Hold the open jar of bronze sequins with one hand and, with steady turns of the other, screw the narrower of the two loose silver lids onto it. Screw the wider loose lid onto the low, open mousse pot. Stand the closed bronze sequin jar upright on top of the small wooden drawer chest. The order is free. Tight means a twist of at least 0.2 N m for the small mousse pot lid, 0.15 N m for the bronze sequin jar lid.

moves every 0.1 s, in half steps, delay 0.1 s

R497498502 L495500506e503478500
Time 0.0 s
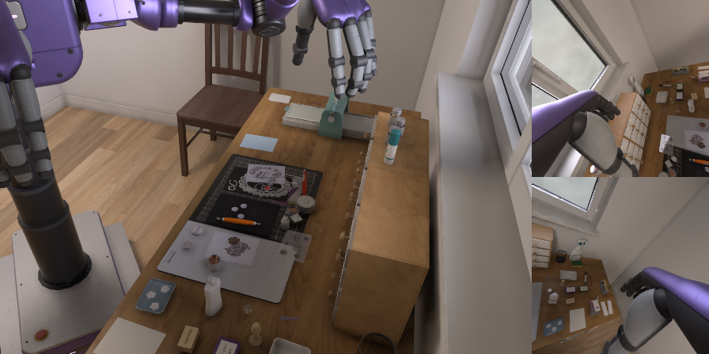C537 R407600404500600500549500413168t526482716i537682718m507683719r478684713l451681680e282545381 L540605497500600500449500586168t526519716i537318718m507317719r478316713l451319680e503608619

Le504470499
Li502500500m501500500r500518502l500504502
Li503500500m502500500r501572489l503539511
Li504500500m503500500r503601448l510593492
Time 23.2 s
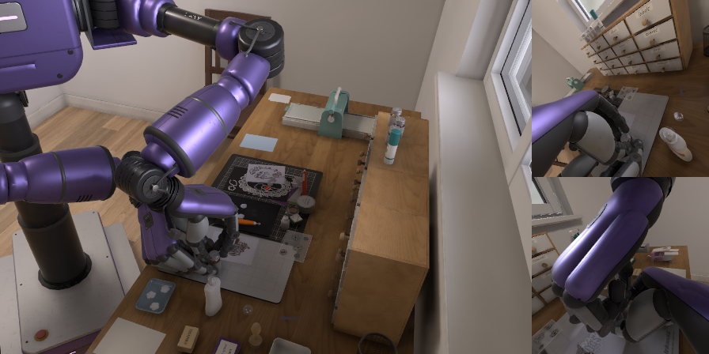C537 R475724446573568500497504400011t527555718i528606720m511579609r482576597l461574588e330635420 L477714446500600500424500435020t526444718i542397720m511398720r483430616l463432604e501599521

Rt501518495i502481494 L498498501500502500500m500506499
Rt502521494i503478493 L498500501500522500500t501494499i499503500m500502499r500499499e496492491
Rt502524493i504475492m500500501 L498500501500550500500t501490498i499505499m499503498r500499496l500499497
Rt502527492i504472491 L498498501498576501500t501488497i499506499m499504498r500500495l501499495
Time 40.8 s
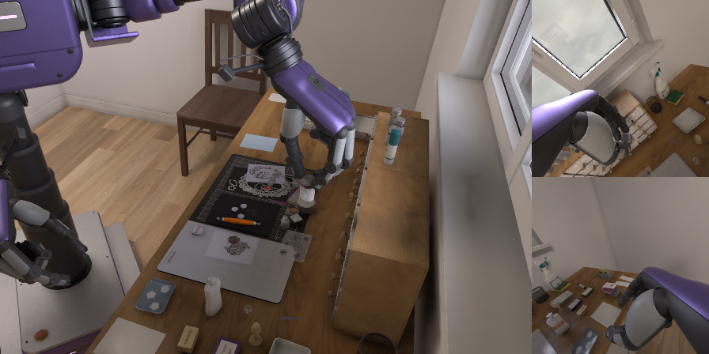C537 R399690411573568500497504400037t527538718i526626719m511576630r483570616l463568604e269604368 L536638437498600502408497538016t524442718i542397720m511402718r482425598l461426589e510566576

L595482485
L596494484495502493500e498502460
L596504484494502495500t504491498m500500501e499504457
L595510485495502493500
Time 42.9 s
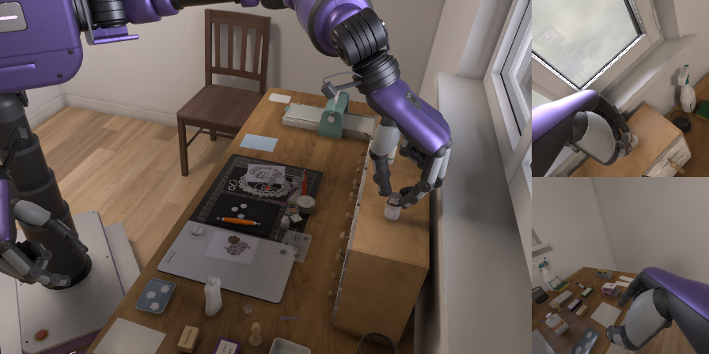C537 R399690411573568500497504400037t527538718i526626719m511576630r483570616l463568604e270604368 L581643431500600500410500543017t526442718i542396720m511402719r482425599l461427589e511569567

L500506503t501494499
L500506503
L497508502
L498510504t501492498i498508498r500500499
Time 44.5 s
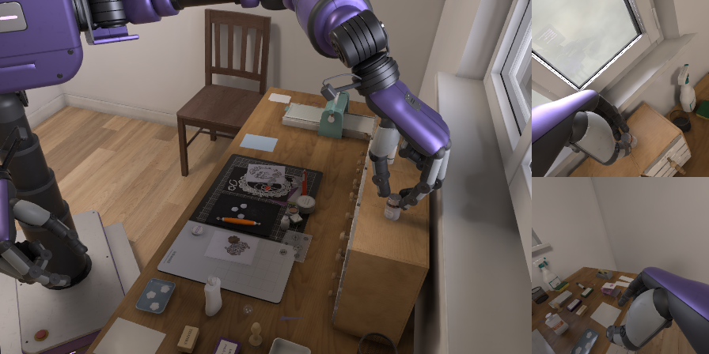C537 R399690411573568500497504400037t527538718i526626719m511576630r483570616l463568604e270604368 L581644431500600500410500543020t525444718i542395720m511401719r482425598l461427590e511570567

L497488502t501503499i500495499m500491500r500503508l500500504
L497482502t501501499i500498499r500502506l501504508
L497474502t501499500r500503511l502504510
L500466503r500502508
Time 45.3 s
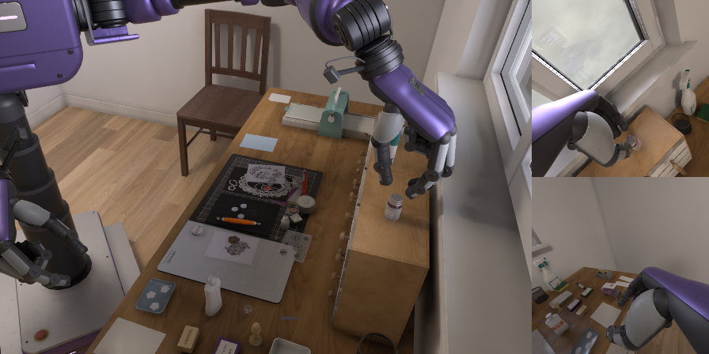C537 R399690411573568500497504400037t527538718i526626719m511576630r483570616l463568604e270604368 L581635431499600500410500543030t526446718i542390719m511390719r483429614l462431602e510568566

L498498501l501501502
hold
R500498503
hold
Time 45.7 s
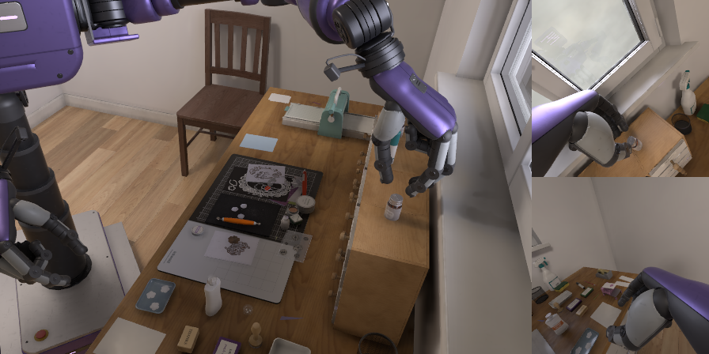C537 R399690411573568500497504400037t527538718i526626719m511576630r483570616l463568604e270604368 L581634431499600500410499543030t526446718i542390719m511390719r483430616l463432604e510567566

hold
L498498504
hold
hold
hold
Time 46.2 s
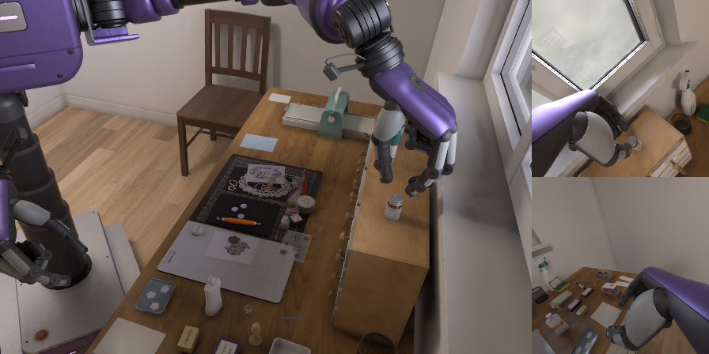C537 R399690411573568500497504400037t527538718i526626719m511576630r483570616l463568604e270604368 L581634431500600500410500543030t526446718i542390719m511390719r483430616l463432604e510567566

hold
L489496505
L476494512500498500500
L461492520e498494487
L446492528500496500500e498490497
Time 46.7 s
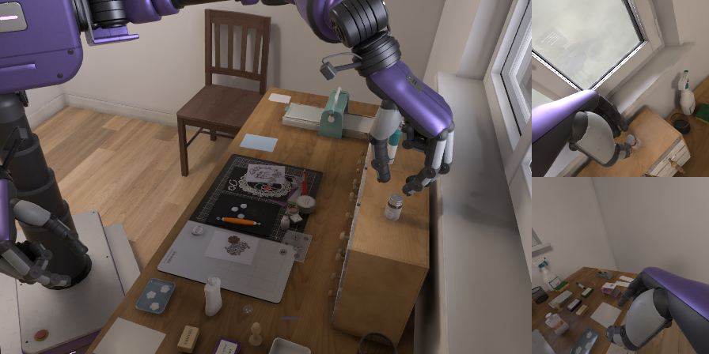C537 R399690411573568500497504400037t527538718i526626719m511576630r483570616l463568604e270604368 L578633432500600500409500542030t526446718i542390719m511390719r483430616l463432604e510567570

L429492535501494502500
L417496541502494503500
L411504543505494504500
L411516543506494505500
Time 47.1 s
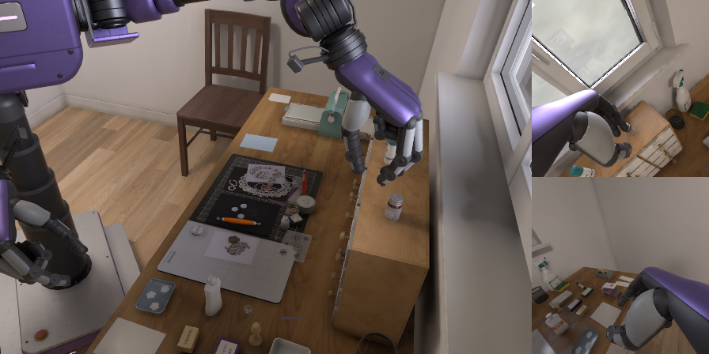C537 R399690411573568500497504400037t527538718i526626719m511576630r483570616l463568604e270604368 L562632439502600498407503538030t526446718i542390719m511390719r483430616l463432604e510568580

L414528541505496507500e500500490
L417540541506496508500
L418550540507494507500
L420560539507494507500
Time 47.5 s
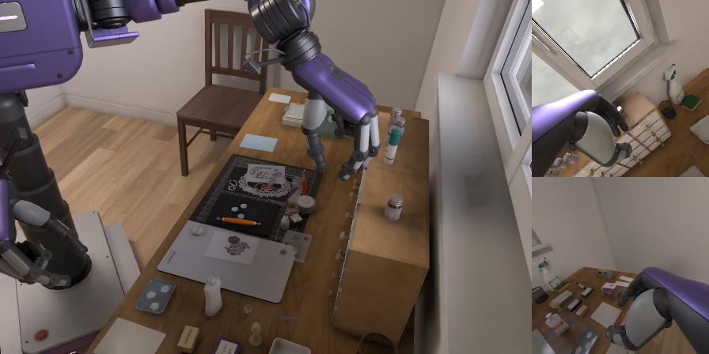C537 R399690411573568500497504400037t527538718i526626719m511576630r483570616l463568604e270604368 L543639446503600497406503533030t526446718i542390719m511390719r483430616l463432604e510571587

L422564538506494505500
L422564538506494505500e503506473
L420564539506494505500e504504471
L419560538505494507500e503506466
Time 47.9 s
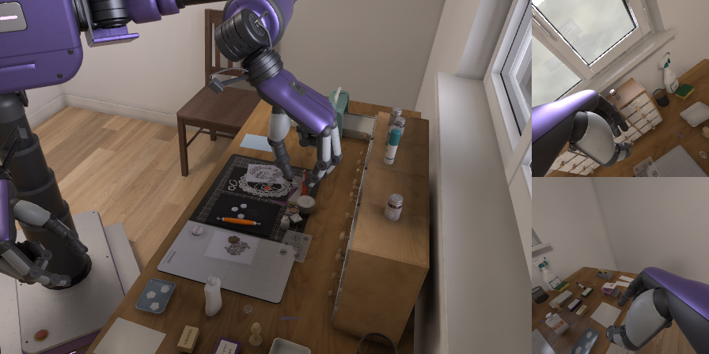C537 R399690411573568500497504400037t527538718i526626719m511576630r483570616l463568604e270604368 L525653454502600498404503528030t526446718i542390719m511390719r483430616l463432604e511574589

L420562539505494507500e502504462
L422564538506494505500
L422562538506494505500
L419562538505494504500
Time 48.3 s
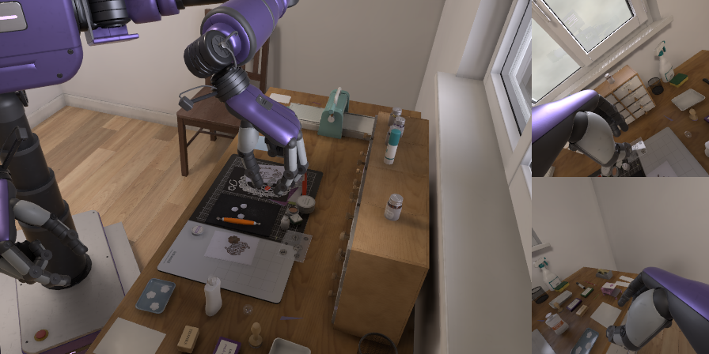C537 R399690411573568500497504400037t527538718i526626719m511576630r483570616l463568604e270604368 L507666461502600498403502523030t526446718i542390719m511390719r483430616l463432604e511577587

L419562538505494504500
L420562539505494504500e503510439
L422562538505494504500e502506433
L419562538505494504500
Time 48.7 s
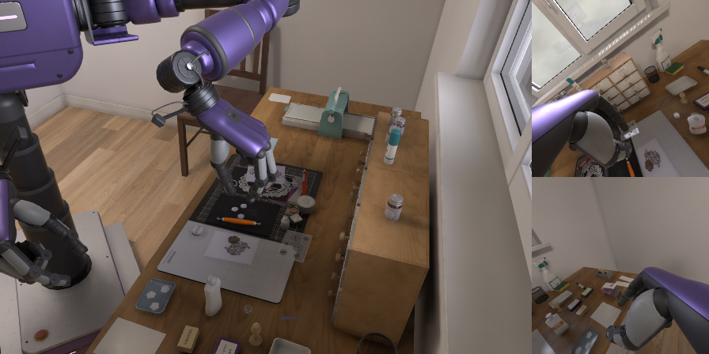C537 R399690411573568500497504400037t527538718i526626719m511576630r483570616l463568604e270604368 L492678467502600498402502518030t526446718i542390719m511390719r483430616l463432604e512579582

L420562536505492504500
L423562537505494504500
L426560535505496504500e498524423
L433556533503496505500e493522427
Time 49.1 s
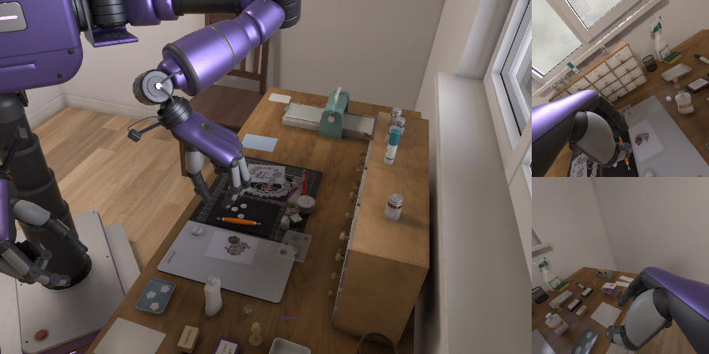C537 R399690411573568500497504400037t527538718i526626719m511576630r483570616l463568604e270604368 L473693475502600499401502512030t526446718i542390719m511390719r483430616l463432604e512585566

L444550527
L454544522
L465532517504500502500
L476524514
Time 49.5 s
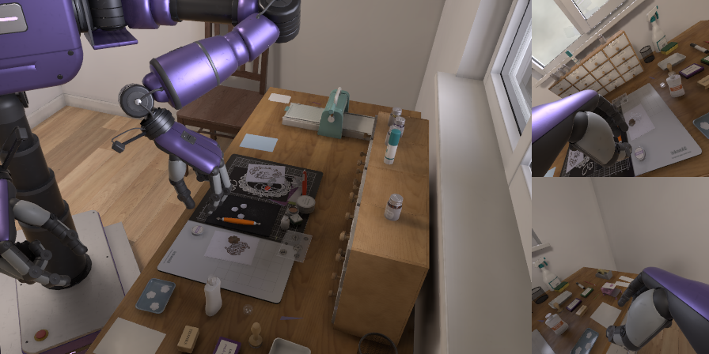C537 R399690411573568500497503400037t527538718i526626719m511576630r483570616l463568604e270604367 L461703480501600499401501510030t526446718i542390719m511390719r483430616l463432604e512590556

L487512509
hold
hold
hold
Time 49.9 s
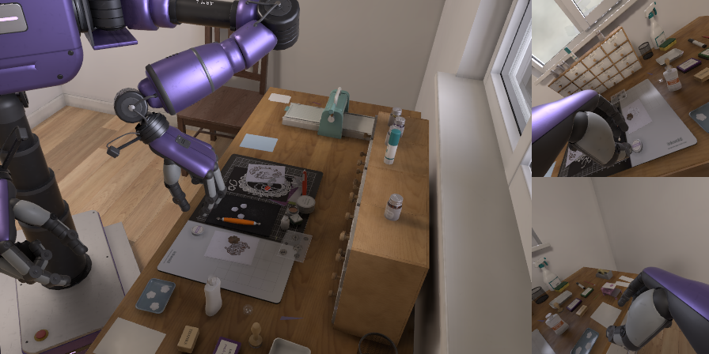C537 R399690411573568500497504400037t527538718i526626719m511576630r483570616l463568604e270604367 L459705481501600500400501510030t526446718i542390719m511390719r483430616l463432604e511591554

hold
hold
L498500501
L498502501
hold
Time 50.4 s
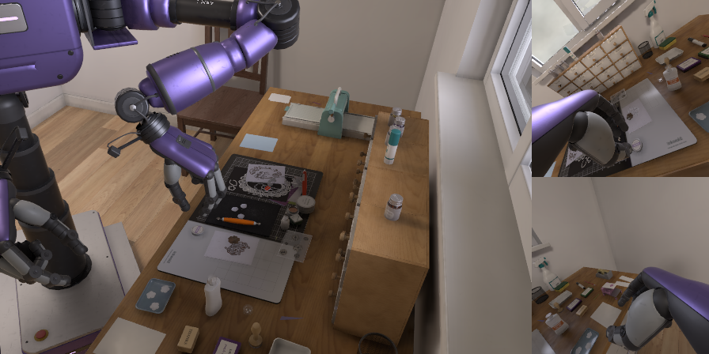C537 R399690411573568500497504400037t527538718i526626719m511576630r483570616l463568604e270604367 L459705481500600500400500510030t526446718i542390719m511390719r483430616l463432604e511591554

hold
L500498503
hold
L498502501
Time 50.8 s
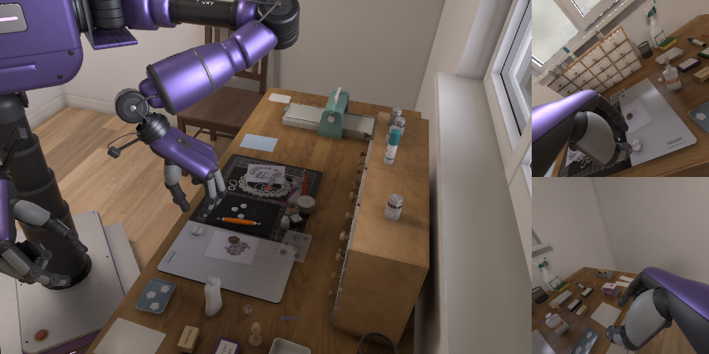C537 R399690411573568500497504400037t527538718i526626719m511576630r483570616l463568604e270604367 L459705481500600500400500510030t526446718i542390719m511390719r483430616l463432604e511591555

L499510498
L499520496
L500532493e496512476
L500540493e494516475
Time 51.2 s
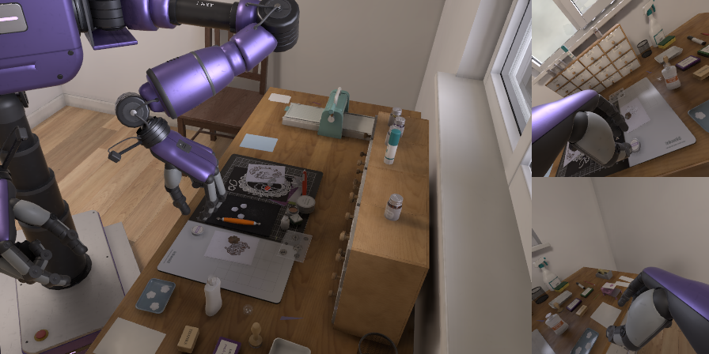C537 R399690411573568500497504400037t527538718i526626719m511576630r483570616l463568604e270604367 L459709480500600501400500510030t526446718i542390719m511390719r483430616l463432604e511593553

L500542490e494520475
L500538493e494522477
L501532494e495520482
L499524498e497510485
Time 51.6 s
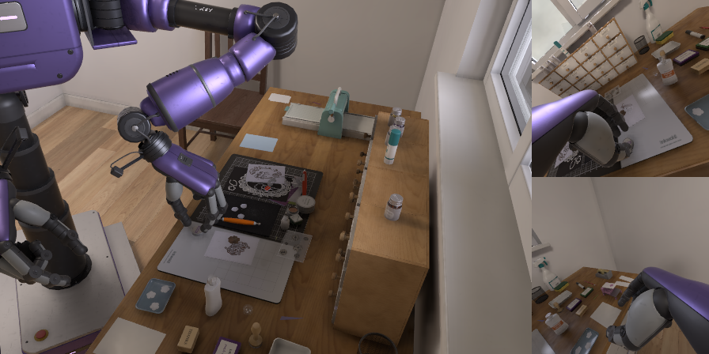C537 R399690411573568500497504400037t527538718i526626719m511576630r483570616l463568604e270604368 L460719478500600501400500510030t526446718i542390719m511390719r483430616l463432604e510598549

L498518501e496510488
L498512501e498508490
L498508501
L498504501
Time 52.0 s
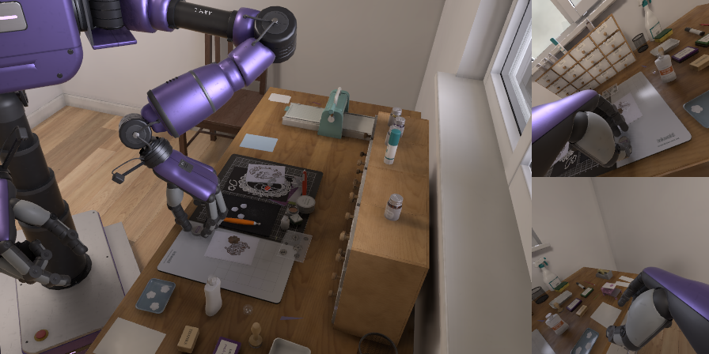C537 R399690411573568500497504400037t527538718i526626719m511576630r483570616l463568604e270604368 L460722477500600500400500510030t526446718i542390719m511390719r483430616l463432604e510599548

hold
hold
Lt500495500i500504500m500504500
L500500503t500494500i500505500
Lt500494500i500505500m500504500
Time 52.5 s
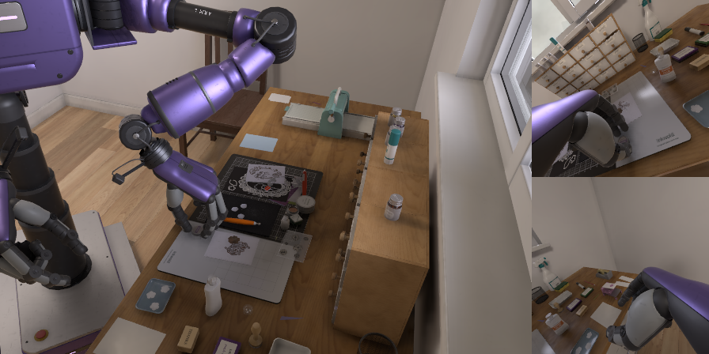C537 R399690411573568500497504400037t527538718i526626719m511576630r483570616l463568604e270604368 L460723477500600500400500510025t526443718i542393720m511392719r483430616l463432604e510600548

Lt500495500i500505500m500504500
Lt500495500i500505500m500504500
Lt500495500i500506500m501500500
Lt500495500i500506500m500499500
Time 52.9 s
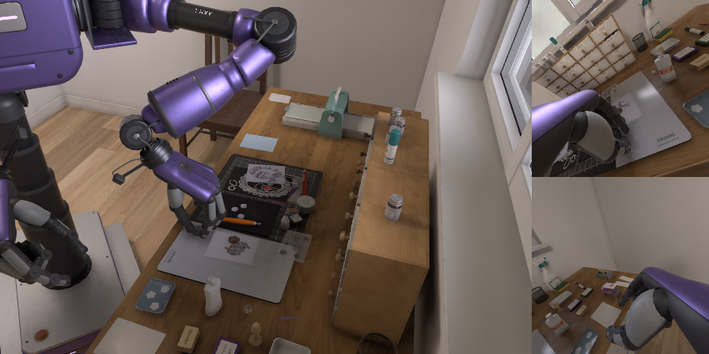C537 R399690411573568500497504400037t527538718i526626719m511576630r483570616l463568604e270604368 L460723477500600500400500510013t526437718i542399720m511396719r483430616l463432604e510599548

Lt500500499i500506500
Li500506500
Lt500496499i499501499m500502499
Lt501492499i499501499m500504499r500500497l500499497
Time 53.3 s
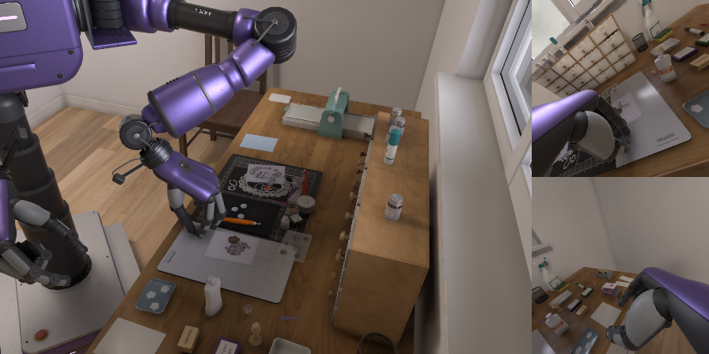C537 R399690411573568500497504400037t527538718i526626719m511576630r483570616l463568604e270604368 L460723477500600500400500510010t526436717i542406720m511394720r483430616l463432604e510600548

Lt501488497i499502498m500505498r500500495l501499495
Lt501488497r500500495
Lr500500495l501499496
Lm500507497r500500495l501499496
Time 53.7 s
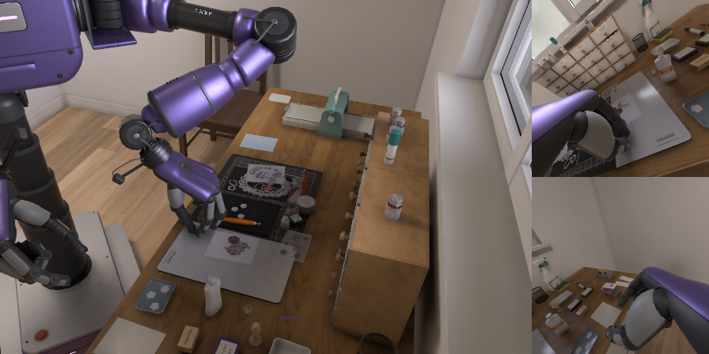C537 R399690411573568500497504400037t527538718i526626719m511576630r483570616l463568604e270604368 L460723477500600500400500510006t526434718i540409718m511393720r483430611l463431599e510599548

Lr500499495l501499496
L498500501r500499495l500499496
Lr499499495l500499496
Lr499499495l500499496
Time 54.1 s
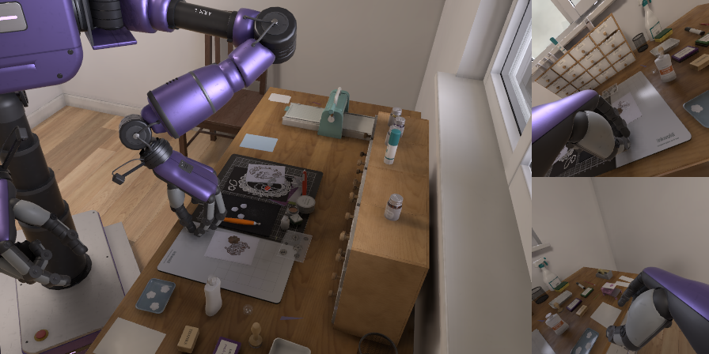C537 R399690411573568500497504400037t527538718i526626719m511576630r483570616l463568604e270604368 L460723477500600500400500510006t527433718i540409717m511392720r483429604l463429594e510600547

L498498501
L500494503r500498497l500499497
L500488503
L501484504r499498498l500499499
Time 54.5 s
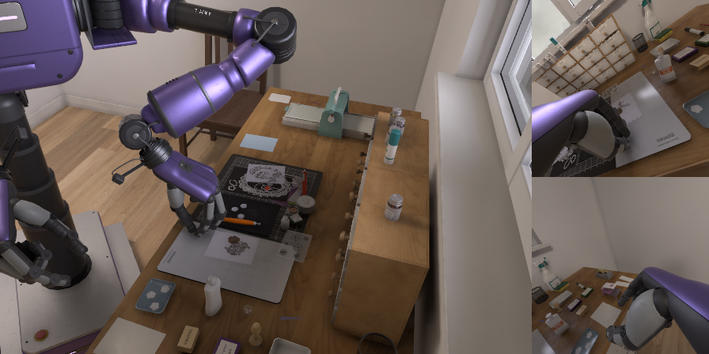C537 R399690411573568500497504400037t527538718i526626719m511576630r483570616l463568604e270604368 L460722477500600500400500510006t527433718i540409717m511392720r483428600l462428590e510599548

L509478506500502500500r499497498
L520472508500506500500
L534466513500508500500
L544462518500510500500e513468571
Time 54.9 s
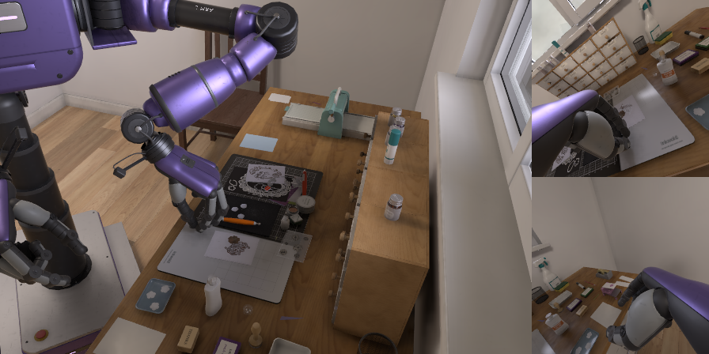C537 R399690411573568500497504400037t527538718i526626719m511576630r483570616l463568604e270604368 L462718478500600500401500512006t527433718i540409717m512392720r482425598l461427589e511597553

L557460521498514501500e512464597
L568460523498516501500
L574466529500516500500
L577470529499516498500
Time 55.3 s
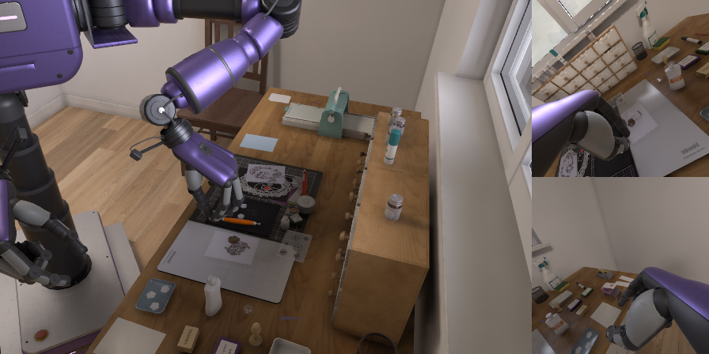C537 R399690411573568500497504400037t527538718i526626719m511576630r483570616l463568604e270604367 L476709483499600501403499525006t527433718i540409717m512392720r482425598l461427589e512589585

L577476529496518498500
L580480530496518498500
L581484531496516498500
L582486530496516498500
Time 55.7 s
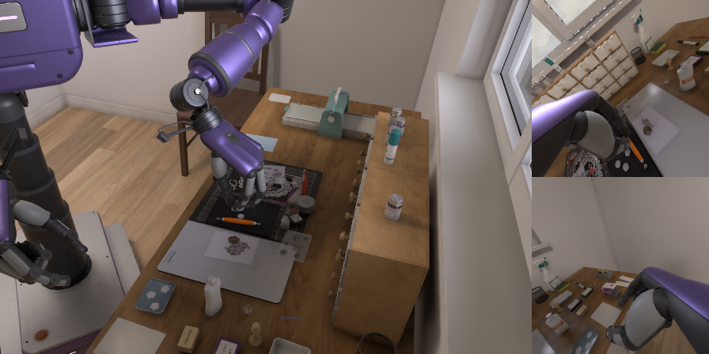C537 R399690411573568500497504400037t527538718i526626719m511576630r483570616l463568604e270604367 L493704489499600502408498539006t527433718i540409717m512392720r482425598l461427589e506592615

L584490529496518498500
L585492531496518498500
L583496532495518496500
L582500530495516496500
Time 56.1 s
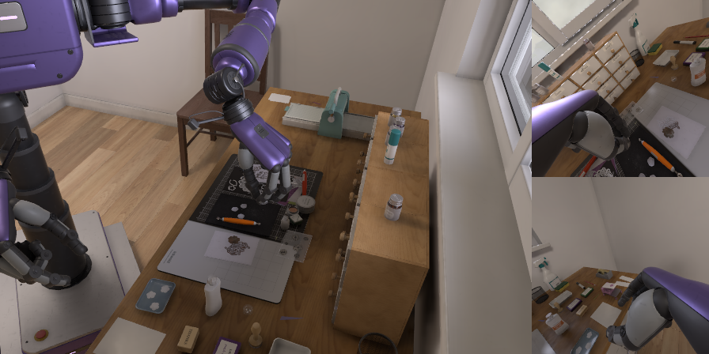C537 R399690411573568500497504400037t527538718i526626719m511576630r483570616l463568604e270604368 L509702495498600502414497551006t527433718i540409717m512392720r482425598l461427589e498595632

L576500528495514496500
L566500524496512498500
L554500521496510498500
L539500517495508496500
